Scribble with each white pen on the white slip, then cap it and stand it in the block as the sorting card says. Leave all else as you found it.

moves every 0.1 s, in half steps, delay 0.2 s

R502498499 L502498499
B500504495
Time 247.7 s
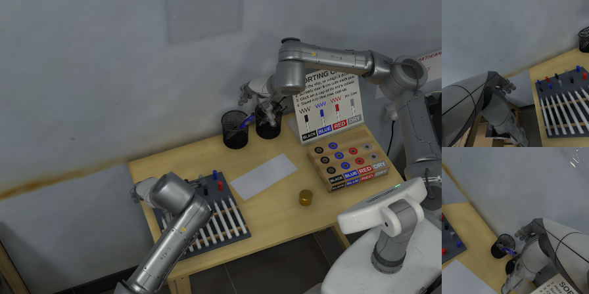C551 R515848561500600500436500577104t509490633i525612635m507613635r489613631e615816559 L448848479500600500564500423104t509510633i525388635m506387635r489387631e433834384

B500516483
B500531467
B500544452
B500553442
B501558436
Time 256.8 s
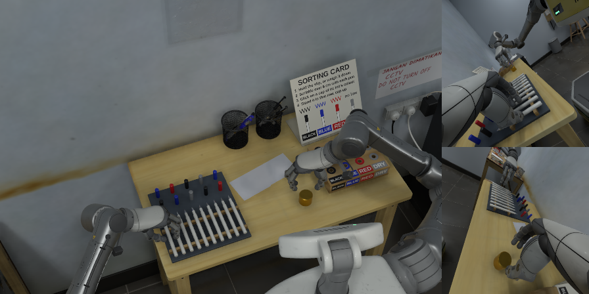C551 R550884521500600500401500517048t513519634i526583635m507583635r489543571e649871502 L451889484529595511411531467018t516467634i526432635m507432635r489457571e397867390

L502498499e494480502
Le485444500
Le480422499
L501498497500500500500e483422500
Le487428501
Le492434507
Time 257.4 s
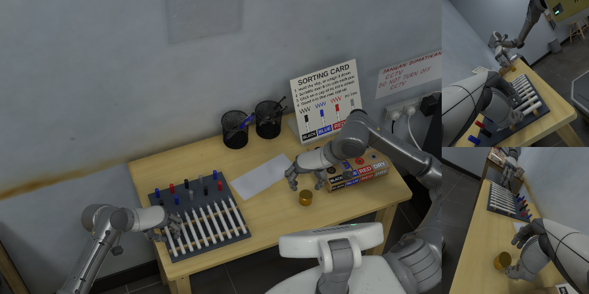C551 R550884521500600500401500517048t513519634i526583635m507583635r489543571e649870501 L451889484529595511411531467018t516467634i526432635m507432635r489457571e395857389

hold
Le499486503
Re496506500
hold
hold
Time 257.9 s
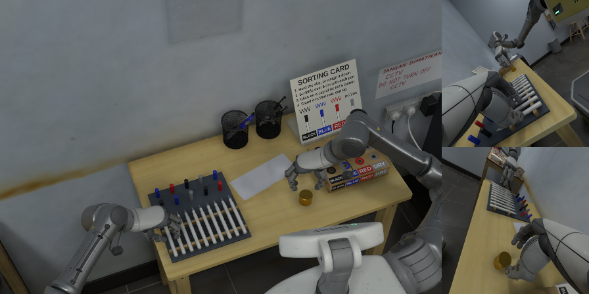C551 R550884521500600500401500517048t513519634i526583635m507583635r489543571e649870501 L451889484529595511411531467018t516467634i526432635m507432635r489457571e393843389

R502516495 L499510498t500498500i500502500m500502500
R503534492 L497522497t500495499i499502499m500502499
R502540495 L499526496t501488497i499506499m500506498r500500498
R501538497 L501520497t500498500i500501500m500501500r500500501
R501536497 L502516499t500494498i500503499m500503499r500500499
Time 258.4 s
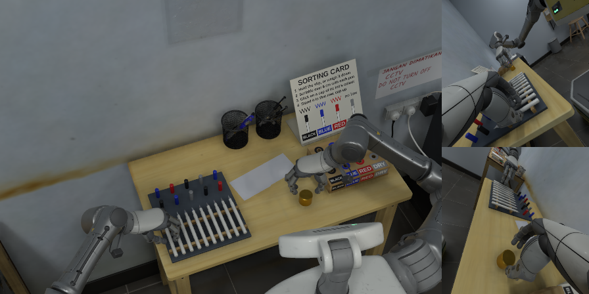C551 R550889520500600500401500517048t513519634i526583635m507583635r489543571e650873500 L450892484529595511411531467013t516464634i525434635m507434635r489457571e393845389

R501530497 L500512500t499506502i500498501m500498501r500500501
R501518497 L501508497
L501508497i500498501m500498501
hold
Lt499504501
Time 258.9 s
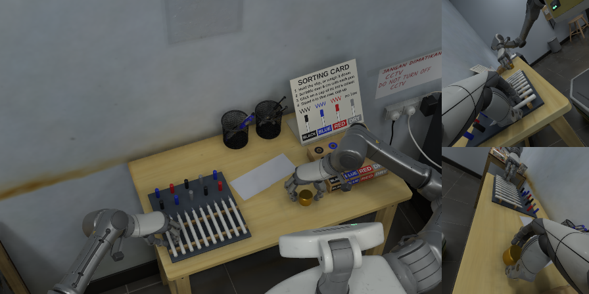C551 R550897520500600500401500517048t513519634i526583635m507583635r489543571e651878497 L450896484529595511411531467011t517462634i525434636m507434635r489457571e393847389

hold
Lt499505501i500501500
Rt500502500i500498500m500499500 Lt500502501i500503500
Rt501505500i500495500m500495500 Lt500498501i500506500
Li500501500
Rt501504500i500495500m500495500 Lt500497500
Rt501504500i500495500m500495500 L501504497t501496500
Ri500495500 Lt500495498i499508498m500503499
Rt500498500i500495500m500495500 Lt501485494i498514496m500509496r500500497
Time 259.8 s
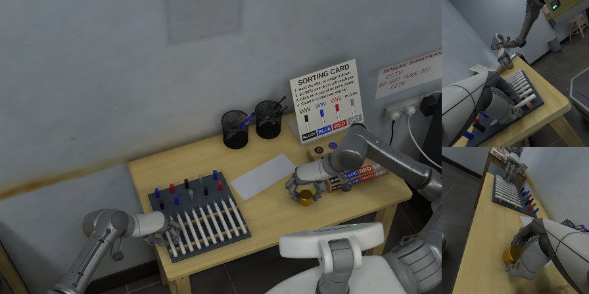C551 R550897520500600500401500517039t514523634i526577635m507578635r489543571e651878497 L450896484529595511411531467008t517459634i526434636m507434635r489457571e393847389

Rt500505499i500498499m500498499 Lt503475488i497519493m499514493
Rt501517496i499493498m500493497r500501498 Lt503473487i496519493m499514494r500500497
Rt503530492i498488497m500489496r500500497 Lt503473487r500500497
R502494499t503532490i498486496m500487495r500500497 L501498497t503474487r500500497
R500476500t503531490i498485496m499486495r500500497 L504478499498500501500t502474488r500500497
